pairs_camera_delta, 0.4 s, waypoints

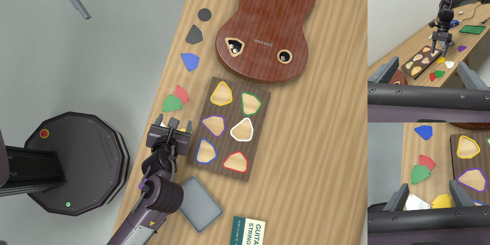R -26 -2 897, 15 -51 85, 97 24 -3, 75. L -188 -290 717, 55 82 17, -81 48 32, 110. Camera 993, 0 -15 -99

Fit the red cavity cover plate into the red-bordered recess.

R: position x=-9 y=-60 z=+62 rotation rx=-5.8 ry=-1.1 rz=-3.3 | L: position x=+0 y=-1 z=+0 rotation rx=+0.0 ry=+0.1 rz=+0.0
